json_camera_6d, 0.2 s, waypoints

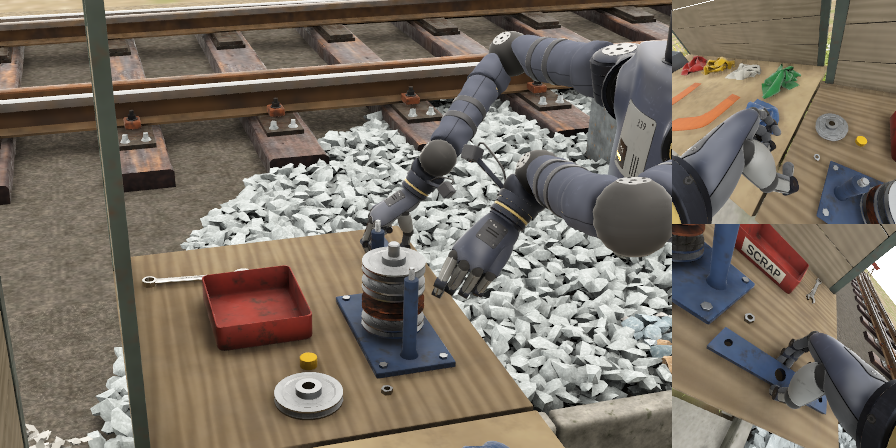R 108 63 2024, 1 91 42, -97 11 -23, 36, tips 15 20 125, 24 71 126, 6 71 125, -10 43 56, -22 42 51. L 166 97 1507, -37 72 58, 50 -37 78, 29, tips 16 -16 107, 16 -77 108, 6 -43 74, -10 -40 66, -21 -39 59. Base. Camera 929, -1 -91 -42
{"right": {"position": [0.108, 0.063, 2.024], "rotation": [0.258, 0.408, -0.876, -0.966, 0.115, -0.231], "gripper": 0.036, "thumb": [0.015, 0.020, 0.125], "index": [0.024, 0.071, 0.126], "middle": [0.006, 0.071, 0.125], "ring": [-0.010, 0.043, 0.056], "little": [-0.022, 0.042, 0.051]}, "left": {"position": [0.166, 0.097, 1.507], "rotation": [-0.780, -0.583, 0.227, 0.503, -0.370, 0.781], "gripper": 0.029, "thumb": [0.016, -0.016, 0.107], "index": [0.016, -0.077, 0.108], "middle": [0.006, -0.043, 0.074], "ring": [-0.010, -0.040, 0.066], "little": [-0.021, -0.039, 0.059]}, "base": [0.000, 0.000, 0.000]}

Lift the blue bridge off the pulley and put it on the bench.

{"right": {"position": [0.109, 0.063, 2.023], "rotation": [0.259, 0.410, -0.875, -0.966, 0.121, -0.229], "gripper": 0.043, "thumb": [0.015, 0.016, 0.125], "index": [0.024, 0.077, 0.126], "middle": [0.006, 0.077, 0.125], "ring": [-0.010, 0.042, 0.057], "little": [-0.022, 0.042, 0.051]}, "left": {"position": [0.165, 0.097, 1.508], "rotation": [-0.781, -0.583, 0.227, 0.503, -0.370, 0.781], "gripper": 0.029, "thumb": [0.015, -0.016, 0.107], "index": [0.016, -0.077, 0.108], "middle": [0.006, -0.044, 0.074], "ring": [-0.010, -0.040, 0.065], "little": [-0.022, -0.039, 0.059]}, "base": [0.000, 0.000, 0.000]}
